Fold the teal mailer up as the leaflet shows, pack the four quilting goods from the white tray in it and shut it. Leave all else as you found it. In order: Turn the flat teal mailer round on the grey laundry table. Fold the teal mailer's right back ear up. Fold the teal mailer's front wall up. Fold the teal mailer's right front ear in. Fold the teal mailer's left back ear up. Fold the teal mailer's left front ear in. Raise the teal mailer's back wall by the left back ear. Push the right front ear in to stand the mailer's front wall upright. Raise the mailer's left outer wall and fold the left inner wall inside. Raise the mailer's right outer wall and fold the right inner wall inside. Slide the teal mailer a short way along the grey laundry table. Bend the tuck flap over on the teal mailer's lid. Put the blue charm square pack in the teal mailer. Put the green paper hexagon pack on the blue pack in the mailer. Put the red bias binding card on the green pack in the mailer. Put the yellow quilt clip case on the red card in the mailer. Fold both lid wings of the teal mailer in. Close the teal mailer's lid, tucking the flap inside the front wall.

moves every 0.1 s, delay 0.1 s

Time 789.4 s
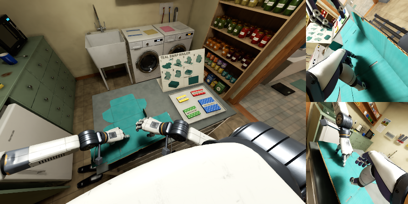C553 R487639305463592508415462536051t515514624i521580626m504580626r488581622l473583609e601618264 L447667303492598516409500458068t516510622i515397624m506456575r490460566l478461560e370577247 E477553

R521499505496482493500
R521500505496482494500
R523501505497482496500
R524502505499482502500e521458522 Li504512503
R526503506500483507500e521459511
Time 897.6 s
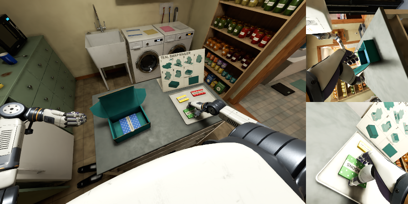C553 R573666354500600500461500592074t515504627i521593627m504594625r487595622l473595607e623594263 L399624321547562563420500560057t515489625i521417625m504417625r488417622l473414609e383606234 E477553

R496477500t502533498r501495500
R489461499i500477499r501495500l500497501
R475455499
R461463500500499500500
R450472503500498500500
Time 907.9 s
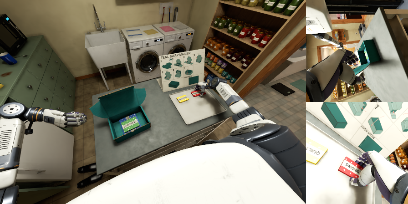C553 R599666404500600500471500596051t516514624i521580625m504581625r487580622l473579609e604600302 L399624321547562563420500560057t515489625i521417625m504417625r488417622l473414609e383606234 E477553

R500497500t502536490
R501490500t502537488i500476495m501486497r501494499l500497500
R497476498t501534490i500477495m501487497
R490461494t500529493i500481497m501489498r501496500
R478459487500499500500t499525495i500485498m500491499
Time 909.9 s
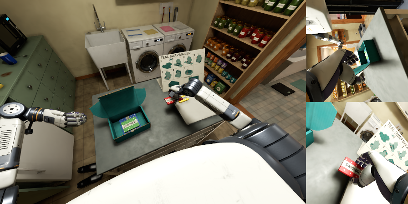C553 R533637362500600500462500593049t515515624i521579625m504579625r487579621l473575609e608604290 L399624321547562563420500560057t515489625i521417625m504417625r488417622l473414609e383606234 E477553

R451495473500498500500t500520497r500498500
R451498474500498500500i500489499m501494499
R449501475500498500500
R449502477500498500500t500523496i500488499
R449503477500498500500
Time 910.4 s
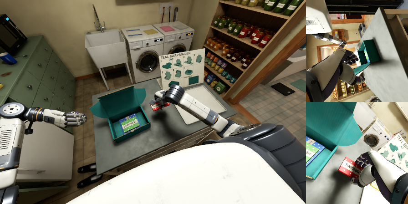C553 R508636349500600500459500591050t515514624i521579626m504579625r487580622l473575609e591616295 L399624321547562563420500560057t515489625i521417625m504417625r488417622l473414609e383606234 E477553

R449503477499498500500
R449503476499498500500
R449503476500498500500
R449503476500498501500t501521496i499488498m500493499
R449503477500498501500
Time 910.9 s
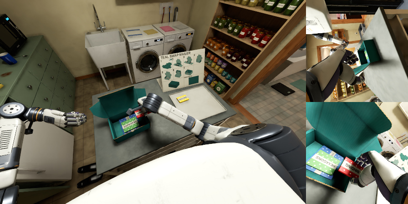C553 R482637338500600500456501590050t514514624i521579626m504580625r487580622l473575609e568625297 L399624321547562563420500560057t515489625i521417625m504417625r488417622l473414609e383606234 E477553

R451503477500498500500e456505500
R453502478e458502499
R464502483500499500500t502523496
R479501490i500487498
R492501496
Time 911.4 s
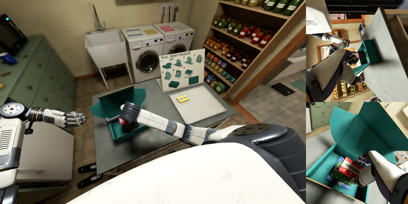C553 R461639328501600499454501589049t515514624i521579626m504579625r487580622l473575609e547627296 L399625321547562563420500560057t515489625i521417625m504417625r488417622l473414609e383606234 E477553

hold
hold
hold
hold
R499518501
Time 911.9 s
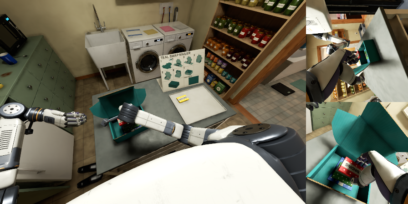C553 R459639327500600499454501589049t515514624i521579626m504579625r487580622l473575609e545627296 L399624321547562563420500560057t515489625i521417625m504417625r488417622l473414609e383606233 E477553

R499537503
R500550502
R500548501
R500534499
R500519499e506501498
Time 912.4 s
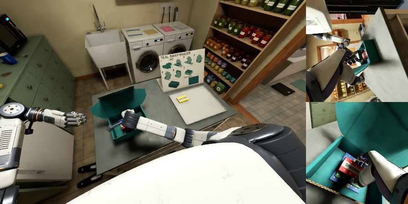C553 R459657328500600499454501589049t515514624i521579626m504579625r487580622l473575609e549630291 L399624321547562563420500560057t515489625i521417625m504417625r488417622l473414609e383606233 E477553

R500507500
R500502501
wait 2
Rt500512498i500494499m500496499r500499500
Rt500501500i500500501m500500501r500501500
Rt500498500i500502500m500502500r500502500l500502500
Rt500496500i500504500m500505500r500505500l500505500
Rt500490500i500511500m500511500r500510500l500513500
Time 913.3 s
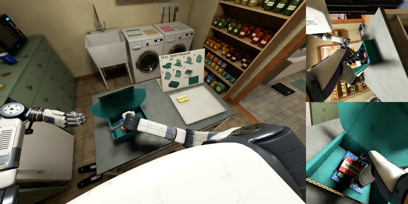C553 R459660328500600500454500589053t515512624i521580626m504580626r487581622l473576609e551630291 L399624321547562563420500560057t515489625i521417625m504417625r488417622l473414609e383606234 E477553

Rt500490500i500512500m500513500l500513500
Rt500494500i500512499m500512500
Ri500503499m500509499
R501489501t500501500i500498500m500499500l500502499
R502467501m500496500
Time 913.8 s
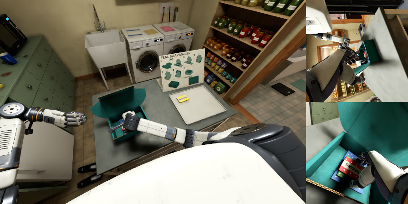C553 R459660328500600499454501589076t515503624i521593625m504595625r487590622l472590609e551630291 L399624321547562563420500560057t515489625i521417625m504417625r488417622l473414609e383606233 E477553

R508451504m500495500
R515448507m500497500l500499501
R527458513
R539474518l500499501e528492514
R548487523500501500500l500501500
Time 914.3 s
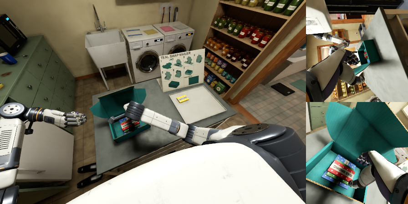C553 R467639332500600500454500589071t515504624i521590626m504590625r487590622l472590609e551627296 L399624321547562563420500560057t515489625i521417625m504417625r488417622l473414609e383606234 E477553

R552494524
R552497524
R552497523500501499500
R552497524
R552498524
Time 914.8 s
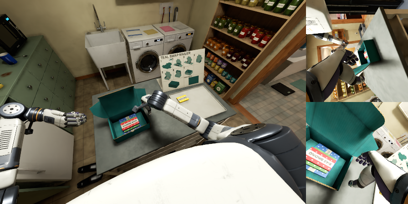C553 R492636343500600500455500589071t515504624i521590626m504590625r487590622l472592608e573623298 L399624321547562563420500560057t515489625i521417625m504417625r488417622l473414609e383606234 E477553

R551498524500501500500
R551498524e547475494
R551499525500501500500
R551502527500501500500
R549505530
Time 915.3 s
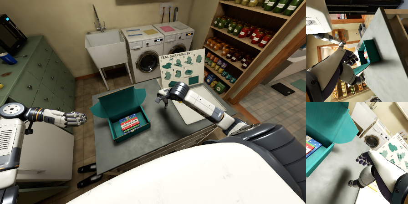C553 R518635355500600500456500590071t515504624i521590626m504590625r487590622l472592608e596612295 L399624321547562563420500560057t515489625i521417625m504417625r488417622l473414609e383606234 E477553

R547509532500502500500
R546511533
R544512533
R544512533500502500500
R545513534
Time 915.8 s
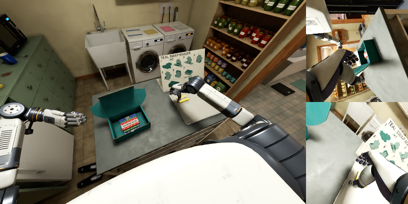C553 R541640371500600499458501591071t515504624i521590626m504590625r487590622l472592608e610601292 L399625321547562563420500560057t515489625i521417625m504417625r488417622l473414609e383606234 E477553

R544513533
R541512531501501500500
R532508524
R519505514
R508502506500501499500
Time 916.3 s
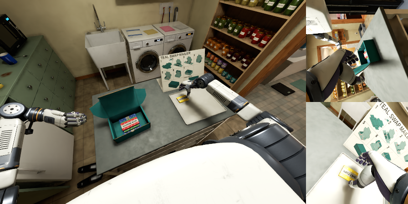C553 R560646386500600499460500592071t515504624i521590626m504590625r487590622l472592608e613596293 L399625321547562563420500560057t515489625i521417625m504417625r488417622l473414609e383606233 E477553

hold
hold
R500500500
hold
R500503500t500501500i500501500r500499500
R500517500500499500500t500506500i500498500m500498500
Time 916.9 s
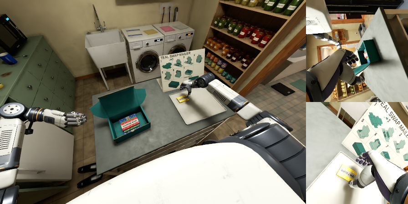C553 R562646387500600499461501592071t515504624i521590626m504590625r487590622l472592608e613595294 L399625321547562563420500560057t515489625i521417625m504417625r488417622l473414609e383606234 E477553

R500534500t500501500i500501500m500499500
R500544500t500506500i500497500m500498500
R500543500t500498500i500499500m500501500
R500532500i500499500
R500518499m500501500
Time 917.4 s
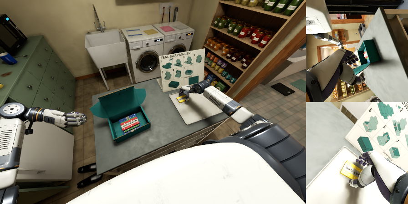C553 R562661387500600499460501592065t515508624i521588626m504588625r487590622l472592608e609602293 L399625321547562563420500560057t515489625i521417625m504417625r488417622l473414609e383606233 E477553

R500507500501500500500
Rt500499500
hold
hold
Rt500512500i500489500m500488500r500488500l500487501
hold
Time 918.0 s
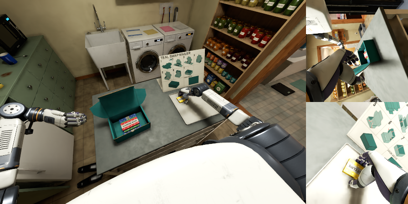C553 R562666387500600500460500592069t515505624i521589626m504589625r487590622l472592608e607604292 L399625321547562563420500560057t515489625i521417625m504417625r488417622l473414609e383606234 E477553

Ri500490500m500488500r500489500l500493500
Rt500506499i500497499m500499499r500497500l500499499
Rt501522496i500490499m500497499r501497500
Rt502536490i499483497m500493498r501495499
R500497500t502538489i499480497m500490498
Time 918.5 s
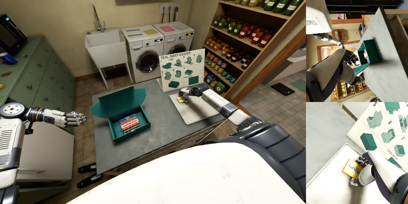C553 R562666387500600500460500592051t516515624i521581625m504580625r487579622l472580609e607604292 L399625321547562563420500560057t515489625i521417625m504417625r488417622l473414609e383606234 E477553

R500491500t502538488i499477495m501486497r500494499l500496500
R497477498t501535490i500477496
R491461494t500531492i500479497m501488498
R484457489500497500500t500526494i500484498m500491499r501495499
R480468485500492500500t499521495i500488498m500493499r501497500
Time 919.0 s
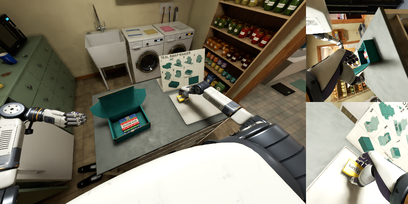C553 R560658385500600500460500592048t516516624i521580625m504579625r487579622l472576609e610601292 L399625321547562563420500560057t515489625i521417625m504417625r488417622l473414609e383606233 E477553

R480481485499486500500t498516497i500491499m500495499
R481488486499482500500t498512498i500493499m500496499r500498500
R481490486500480500500t498511499
R478491483500480501500t500515498i500492499m500495499
R475489480500480501500t501521496i500490499m500494499r500497499
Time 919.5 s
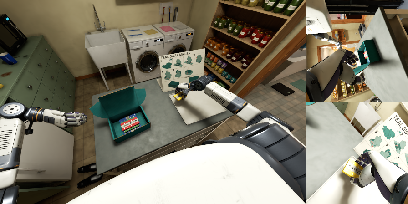C553 R551647378501600500440501580050t515514624i521580625m504579625r487579622l472576609e614595293 L399625321547562563420500560057t515489625i521417625m504417625r488417622l473414609e383606233 E477553

R473488479500480500500t502526495i500488499m500493499r500496499
R473488479500480500500t502527494i499487498
R473488479499479500500t501527494i499486498m501491498l500499500
R473488479499480500500
R472488479499480501500t501525495
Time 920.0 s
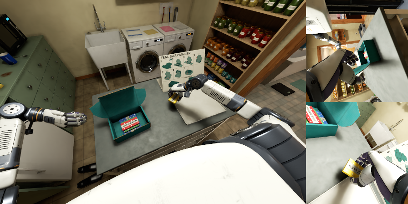C553 R538641368501600500416501554049t515516624i521580625m504579625r487579622l472576609e613593296 L399625321547562563420500560057t515489625i521417625m504417625r488417622l473414609e383606234 E477553

R470489478500480501500
R468490478500479500500t500523496i500488499m500493499
R464492477500480500500t500522496r500497500
R459495476499480500500t500521496i500489499
R453498475499481500500t500520497
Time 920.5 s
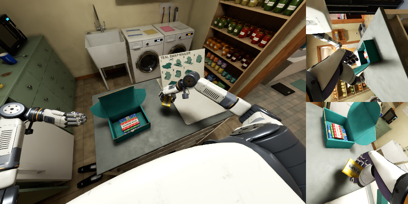C553 R522636357501600500402501522049t515515624i521580626m504579625r487579621l472575609e607596302 L399624321547562563420500560057t515489625i521417625m504417625r488417622l473414609e383606234 E477553

R449500476500482500500i500490499
R447502476500483501500t500519497m500494499
R446503476500484501500
R446503476500485500500
R447503476500485500500
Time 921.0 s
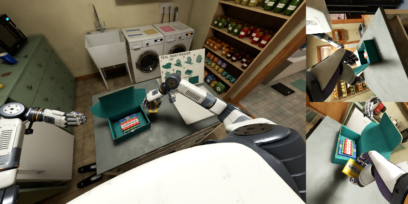C553 R497636345500600500400500491049t515515625i521580626m504579625r487579622l472575609e590605311 L399625321547562563420500560057t515489625i521417625m504417625r488417622l473414609e383606234 E477553

R447503476500484500500
R447503476500484500500
R448502477500484500500
R451502478500486501500
R461502482500489501500
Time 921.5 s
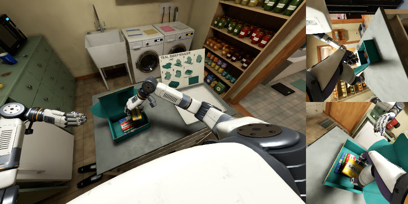C553 R471638333501600500407501464049t515515624i521580626m504579625r487579622l472575609e565610318 L399625321547562563420500560057t515489625i521417625m504417625r488417622l473414609e383606234 E477553

R477501490500493501500
R491500496
hold
R500500500500500500500
R500500500
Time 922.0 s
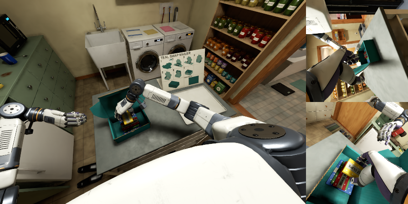C553 R459639329500600500411500454049t515515625i521580626m504579625r487579622l472575609e554611320 L399625321547562563420500560057t515489625i521417625m504417625r488417622l473414609e383606234 E477553

hold
R500503500
R501516502500497500500
R501532504500494500500
R500541504
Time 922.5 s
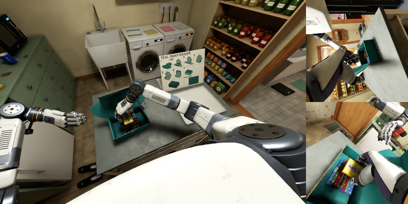C553 R460641329501600500412501453049t515515624i521580626m504579625r487579622l472575609e554611319 L399625321547562563420500560057t515489625i521417625m504417625r488417622l473414609e383606234 E477553

R500540502
R500529500
R500517500
R500507500
hold
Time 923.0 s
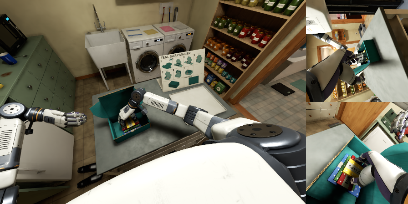C553 R460657330501600500414501449049t515515624i521580626m504579625r487579622l472575609e554614316 L399625321547562563420500560057t515489625i521417625m504417625r488417622l473414609e383606234 E477553

hold
Rt500510499i500495500m500497500r500498500 Lt500489500i500512500m500512500r500512500l500512500
Rt500501500i500500501m500499500r500499500
Rt500498500i500502500m500502500r500502500l500502500 Lt500489500i500512500m500512500r500512500l500511500
Rt500496500i500505500m500505500r500505500l500505500 Lt500496500m500505500
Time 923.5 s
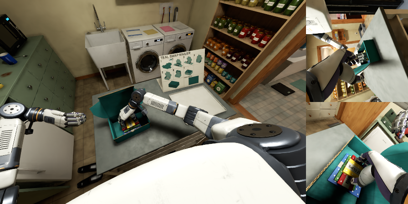C553 R459657330500600500414500449050t515514625i521580626m504579625r487579622l472575609e554615315 L399625321547562563420500560041t515482625i521425625m504426625r488425622l473424609e383606234 E477553

Rt500493500i500508500m500508500r500508500l500513500 Lt500496500i500503500m500503500r500503500l500503500
Ri500509500l501509501 Lt500497499i500502500m500501500
Rt500497500i500508499m500506500 Lt501487497i500507499m500504499
Ri500506499l500502500 Lt500499500i500501500m499500500
R503489499501499500500i500501499 Li500499500m500499500
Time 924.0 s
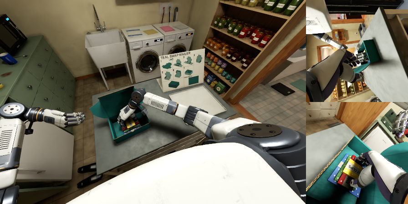C553 R459657330500600500414500449066t515506625i521588626m504586625r487587622l473587610e554615315 L399625321547562563420500560026t515474624i521433625m504432625r488431622l473429609e383606234 E477553

R508469498501498500500t500501500i500497500
R515453500502497501500i500496500m500499500l500501500 Lm500499500
R524451501503495502500m500497500
R531460505504493503500i500498500e527489506
R537474508506491505500e533492501
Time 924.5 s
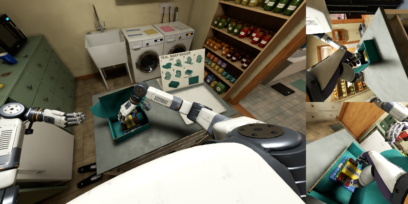C553 R465642330498600503416500446065t515507625i521587625m504588625r487587622l472589609e559611319 L399625321547562563420500560028t515475625i521432625m504431625r488431622l473429609e383606234 E477553

R542487512507489507500l500501500
R549493516507488508500
R553495518507488508500
R555496518508488508500
R555496519508488508500
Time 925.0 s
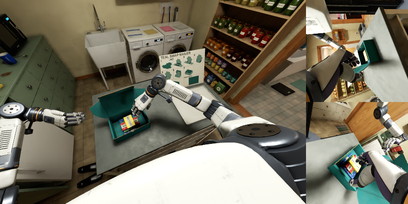C553 R487634336485598514428498431063t515507625i521586625m504586625r487587622l472589609e580605317 L399624321547562563420500560028t515475625i521432625m504431625r488431622l473429609e383606233 E477553

R555496519508488508500
R550496520508487509500
R542496521508486510500
R527495523507486510500
R510495526505485511500
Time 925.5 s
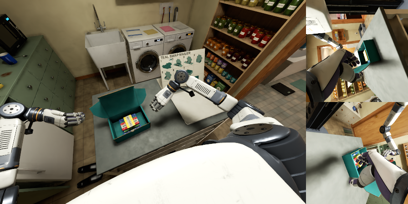C553 R511631346466591522445499417063t515507625i521586625m504586625r487587622l472589609e601596309 L399624321547562563420500560028t515475625i521432625m504431625r488431622l473429609e383606234 E477553

R497495528504485511500
R489496528503484512500
R487496527503485511500
R486495527504485512500
R486495527504485512500 L502501504
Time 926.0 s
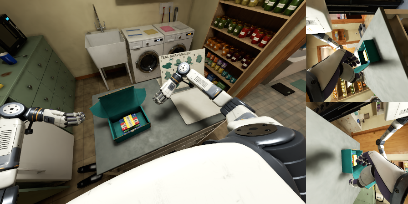C553 R510628359443581516469496405063t515507625i521586625m504586625r487587622l472589609e593598315 L399624321547562563420500560028t515475625i521432625m504431625r488431622l473429609e383606233 E477553

R486496527504485512500 L505502511
R487497525504485511500 L507504517
R489498521504485511500 L507505520
R485499517503488510500 L506504516501499500500
R475501516502492506500
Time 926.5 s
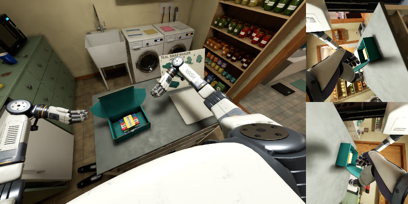C553 R503626371425566503495499400063t515508625i521586625m504586625r487587622l472589609e576598325 L401626326548562563420500560028t515475625i521432625m504431625r488431622l473429609e385606239 E477553

R472502512
R480501507501499500500
R491501503500500500500
hold
hold
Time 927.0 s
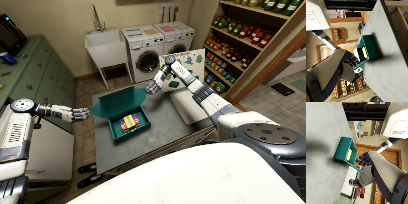C553 R494626376421562498503500400063t515507625i521586625m504586625r487587622l472589609e564595331 L402626329547561564420500559028t515475625i521432625m504431625r488431622l473429609e386606240 E477553

hold
hold
R490500493t500505500i500493500m500494500r501494500l500496500 L511500505t500498500r500502500l500502500
R480500486500501500500t500511500i500487500m500488500r501488500l500490500 L522500511500501500500t500493499i500502500m500501500
R473500483i500488500m500488500r500488500 L530500515t500499500i500500501m500499500
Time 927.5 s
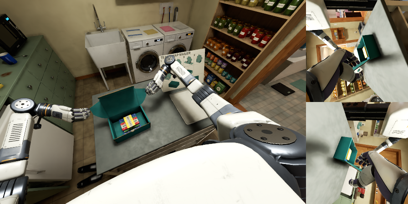C553 R493626375421562498503500400062t515508625i521585625m504585625r487586622l472588610e563595331 L403626329547561564420500559028t515475625i521432625m504431625r488431622l473429609e386606240 E477553

R475499485t500510500i500488500m500488500r500488500 L527500514t500494499i500503500m500502500
R483500490t500510500i500496500m500495500r500494500l500494499 L517500508t500502500i500501500
R492500495t500509500i500496500m500495500r500494500l500491500 L507500503t500502500
Rt500504500i500497500m500496500r500496500l500496500
Rt500503499i500498500m500498500l500495500 L500500500
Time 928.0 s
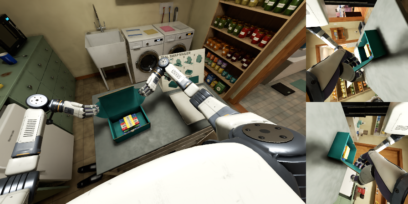C553 R483626369421562499502500400031t515524625i521570625m504570625r488570622l472574609e561599328 L414626334547561563420500560023t515471624i521434626m504433625r488433622l473431609e390608244 E477553

Rt501513497i500492499m500495499
Rt500506499i500498500m500498500
Rt501512497i500495499m500496499
Rt499493501i500503500m500501500
R501500501
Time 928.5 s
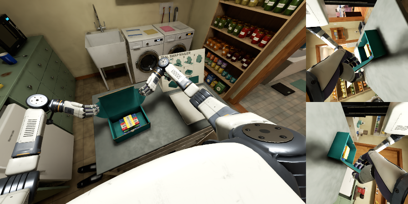C553 R483626369421562499502500400016t516534623i521564625m504565625r488567622l472569609e561599328 L414626334547561563420500560024t515473624i521434626m504433625r488433622l473431609e390608244 E477553

Rt499491502i500503501
hold
R500500500
hold
Rt500506500i500495500m500496500r500494500l500494500 Lt500496500i500506500m500504500r500505500l500505500
hold
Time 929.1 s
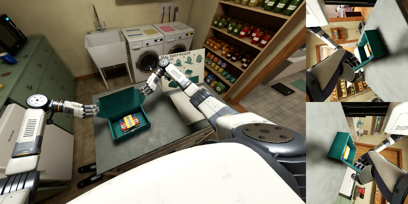C553 R483626370421562499502500400025t515527624i521567625m504566625r488567622l472569609e561599328 L414626334547561563420500560024t515473624i521434626m504433625r488433622l473431609e390608244 E477553

Ri500494500m500495500r500494500l500494500 Lt500496500i500506500m500504500r500505500l500505500
Rt500504500i500494500m500495500r500494500l500494500 Lt500496500i500506499m500504500r500505500l500505500
Rt500504500i500494500m500495500r500494500l500494500 Li500506500m500504500r500505500l500505500
Rt500504500i500494500m500495500r500494500l500494500 Lt500496500i500505500m500504500r500505500l500505500
Rt500504500i500494500m500495500r500494499l500494500 Lt500496500i500503500m500504500r500505500l500505500
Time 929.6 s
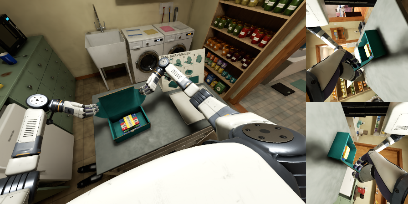C553 R483626370421562499502500400009t515534624i521558626m504559625r488557622l472559610e561599328 L414626334547561563420500560011t515467624i521443626m504440625r488441622l473439609e390608244 E477553

Rt500499500i500499499m500495500r500499499l500495500 Lt500501500i500499499m500504500r500505500l500505500
Rt501508498i499494498m500499499r500498499 Lm500505500r500505500l500505500
Rt503523491i499487494m501496497r500498499 Lm500505500r500504500l500504500
Rt505536482i498481491m501493495r501496499 Lt501490497i500505499m500501499r500501499
Rt504534481i498478489m501490495r501496498 Lt502474491i499513496m501503498r500503499
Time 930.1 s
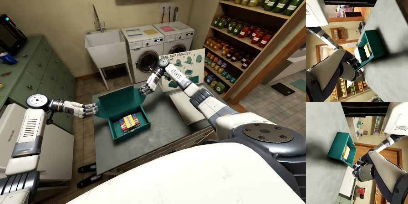C553 R483626369421562498502500400001t516540623i521556626m504556625r487554621l472553610e561599329 L414626334547561563420500560010t515469624i521442625m504445626r488447622l473446609e390608244 E477553

Rt504530484i499476489r501496498 Lt504463483i499519492m501506496r500505498
Lt504468484i498520491m501510495r501506497
R502501497501505501500 L502501496501496500500i497522490m501511494r501508496
R506500489501512503500r500498499e532514483 L505500489502489499500l500501500
R509499483501517504500 L508500484503483498500r501506497
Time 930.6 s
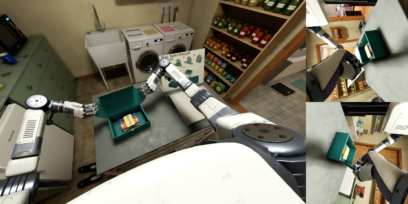C553 R483626369421561501499500400000t516541623i521555626m505555624r488552620l472553610e562600328 L414625333546560565419500558000t516460623i524446625m505446625r488449621l473447609e390609243 E477553

R508499481501519505500 L510499484504480498500
R506500483501520505500 L510500486505480498500
R504500485501520505500 L510500489505480498500
R502500485501520505500i498479490r501495498 L511500490505480498500
R501500484502520505500 L512500490505479499500
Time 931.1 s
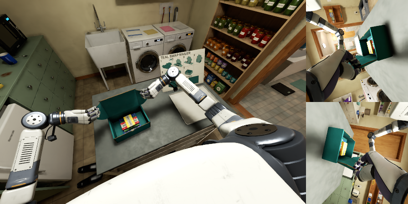C553 R485625361421555527468501405000t515541623i522554625m505555624r488555621l472553610e580608314 L419625327525554580405500530000t515460623i522447625m505446624r487446622l473448609e393617224 E477553

R500500483502520505500 L514500490505480499500
R499500483503520505500 L514500491506480499500
R498500483503519505500 L515501493506480499500t505470484i497518491r501510495
R497501483503519505500t506530484i499481490r500493497 L516502493506480499500
R496502483503519505500 L517502493506481500500
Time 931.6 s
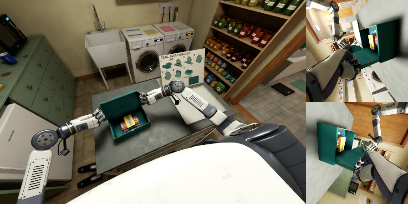C553 R485625354431548554439501421000t514541623i520553625m505555624r488555622l472553610e591614298 L425625323497547588400499497000t515460623i522448624m505446624r487446622l473448609e402623207 E477553

R495503482504519505500 L517502494506481500500t506470484m499508496r502511495
R494503482504519504500r501492496 L517503495506481501500
R493503484505518504500 L516503496506481501500
R492503486505518504500 L515503498506481502500
R491503487505519504500 L515503500506481502500e561508489
